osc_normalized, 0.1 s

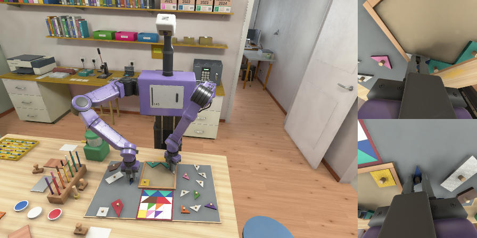R 383 -185 31, 0 0 -100, 0 -100 0, 23. L 298 49 38, 0 0 -100, -65 -76 0, 10. Base. Camera 1161 67 907, -86 1 -51, -1 100 4

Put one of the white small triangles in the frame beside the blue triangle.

[0.000, 0.000, 0.000, 0.000, 0.000, 0.000, 0.51, 0.000, 0.000, 0.000, 0.000, 0.000, 0.000, 0.83, 0.000, 0.000, 0.000]
